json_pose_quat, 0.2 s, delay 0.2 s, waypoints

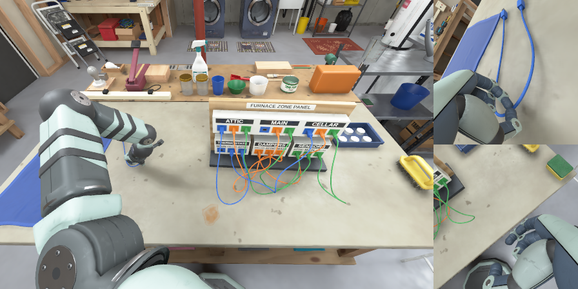R 461 -333 349, -19 80 -58, 58 -38 -72, 19, tips 14 17 91, 14 61 92, 5 36 62, -8 34 56. L 338 573 17, 0 1 -100, 7 -100 -1, 0, tips 15 -31 91, 17 -43 92, 5 -38 53, -9 -36 47. Base. Head 31 49. Camera 121 41 677, 56 34 -75, 52 -86 0
{"right": {"position": [0.461, -0.333, 0.349], "rotation": [0.457, -0.829, -0.317, -0.060], "gripper": 0.019, "thumb": [0.014, 0.017, 0.091], "index": [0.014, 0.061, 0.092], "middle": [0.005, 0.036, 0.062], "ring": [-0.008, 0.034, 0.056]}, "left": {"position": [0.338, 0.573, 0.017], "rotation": [0.005, -0.999, -0.037, 0.001], "gripper": 0.000, "thumb": [0.015, -0.031, 0.091], "index": [0.017, -0.043, 0.092], "middle": [0.005, -0.038, 0.053], "ring": [-0.009, -0.036, 0.047]}, "base": [0.000, 0.000, 0.000], "head": [0.543, 0.852]}

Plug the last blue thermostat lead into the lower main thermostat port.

{"right": {"position": [0.461, -0.332, 0.349], "ring": [-0.008, 0.033, 0.055]}, "left": {"position": [0.303, 0.527, 0.017], "rotation": [0.004, -0.999, -0.048, 0.002], "thumb": [0.016, -0.039, 0.087], "index": [0.017, -0.035, 0.087], "middle": [0.005, -0.037, 0.053]}, "base": [0.000, 0.000, -0.001], "head": [0.541, 0.852]}
